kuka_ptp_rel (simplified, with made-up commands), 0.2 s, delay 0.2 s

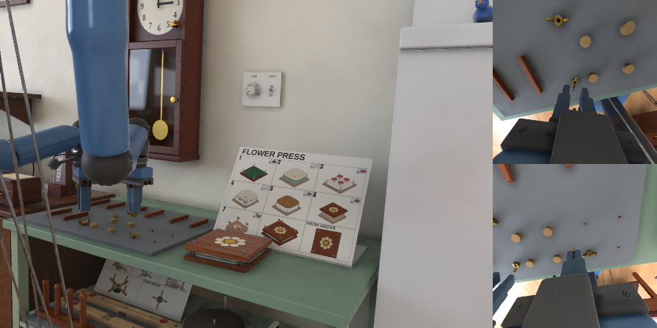R joints -34 8 97 0 -106 34, 416 12 825, 0 0 -100, 0 -100 0, 2. L joints -7 -8 113 0 -106 -20, 382 182 812, 0 0 -100, -45 -89 0, 21. Torso joints 687. Base. Camera -422 -801 1105, 87 47 -12, 48 -88 5

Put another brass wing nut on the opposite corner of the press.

R: GRIP(0.0)
L: PTP_REL {A1 -0.01, A2 -0.05, A3 -1.28, A4 0.00, A5 1.31, A6 0.27}
